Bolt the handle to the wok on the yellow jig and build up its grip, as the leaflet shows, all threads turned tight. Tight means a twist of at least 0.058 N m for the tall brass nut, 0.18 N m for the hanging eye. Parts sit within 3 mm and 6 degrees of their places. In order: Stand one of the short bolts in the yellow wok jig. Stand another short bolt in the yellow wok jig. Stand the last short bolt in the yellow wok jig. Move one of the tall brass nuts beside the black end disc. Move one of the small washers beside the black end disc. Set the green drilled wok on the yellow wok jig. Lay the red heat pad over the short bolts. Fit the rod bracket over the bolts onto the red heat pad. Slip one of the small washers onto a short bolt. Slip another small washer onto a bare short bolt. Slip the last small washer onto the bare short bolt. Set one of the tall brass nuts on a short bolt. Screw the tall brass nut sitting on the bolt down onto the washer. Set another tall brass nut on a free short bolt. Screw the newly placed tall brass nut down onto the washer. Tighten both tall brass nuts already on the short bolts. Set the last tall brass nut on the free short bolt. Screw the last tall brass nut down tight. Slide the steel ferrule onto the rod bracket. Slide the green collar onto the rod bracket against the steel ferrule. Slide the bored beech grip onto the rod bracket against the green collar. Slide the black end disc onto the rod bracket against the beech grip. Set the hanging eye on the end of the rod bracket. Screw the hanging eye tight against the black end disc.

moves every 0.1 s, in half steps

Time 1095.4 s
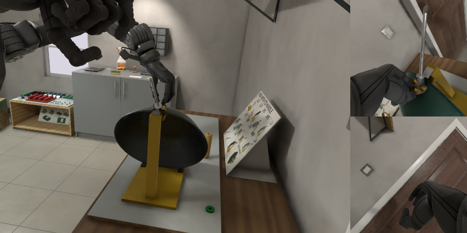C519 R483510320563577491576436489011t514523591i514556592m505536562r492534555l483533550e384526285 L491557444500600500410500544009t512472605i518449606m503452605r489457602l476456591e421502511

L497492499500440500500i500497500
L496496498500412500500m500498501r500493500l499494500e522464457
L496496498502398499500i500501500r500493500l500493500
L497500499502400499500r500494500
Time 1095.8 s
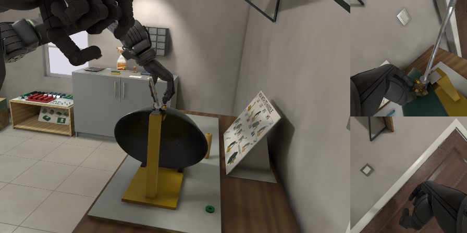C519 R483510320563577491576436489011t514523591i514556592m505536562r492534555l483533550e384526285 L491556444499600500400499503013t512473605i518446606m503449605r489451602l476450591e424498506

L497504499502416499500i500502499l501496500e533474437
L498508501501440497500
L497512502502466499500
L497510502
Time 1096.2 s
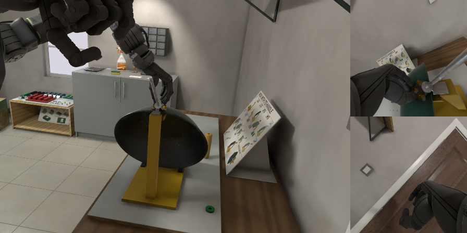C519 R483510320563577491576436489011t514523591i514556592m505536562r492534555l483533550e384526285 L491558443500600500407500463012t512473605i518448605m503449605r489448602l477446591e428494498

L497506502500496500500
Lt501501500
hold
hold
